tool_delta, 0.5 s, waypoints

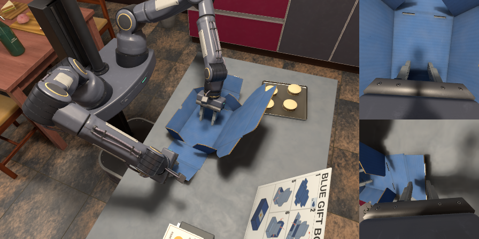R -109 870 434, 20 92 34, -47 39 -79, 35. L 33 891 667, -17 94 -29, -86 0 51, 45. Base. Camera 1759, -8 79 60, 100 10 0

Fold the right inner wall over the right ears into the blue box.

R501465487506500500499 L497502513500500500500 B500500500
